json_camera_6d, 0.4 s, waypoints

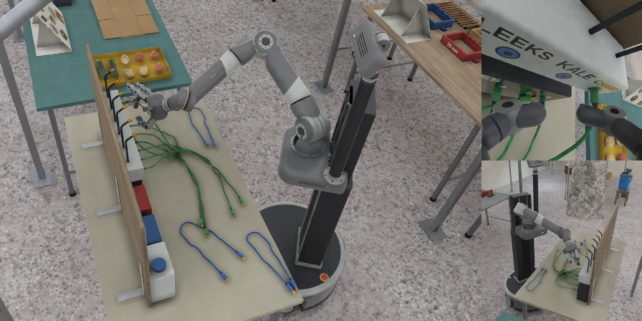R -455 -208 2087, -84 13 53, -19 -98 -7, 30, tips 0 -28 157, 30 124 158, 0 26 160, -30 124 157. Base. Camera 2454, 9 -68 -73
{"arm": {"position": [-0.455, -0.208, 2.087], "rotation": [-0.507, 0.160, -0.847, -0.195, -0.978, -0.068], "gripper": 0.030, "thumb": [0.000, -0.028, 0.157], "index": [0.030, 0.124, 0.158], "middle": [0.000, 0.026, 0.160], "ring": [-0.030, 0.124, 0.157]}, "base": [0.000, 0.000, 0.000]}

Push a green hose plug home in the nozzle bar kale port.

{"arm": {"position": [-0.454, -0.207, 2.087], "rotation": [-0.508, 0.161, -0.846, -0.197, -0.978, -0.068], "gripper": 0.028, "thumb": [0.000, -0.027, 0.158], "index": [0.030, 0.125, 0.157], "middle": [0.000, 0.025, 0.160], "ring": [-0.030, 0.125, 0.157]}, "base": [0.000, 0.000, 0.000]}
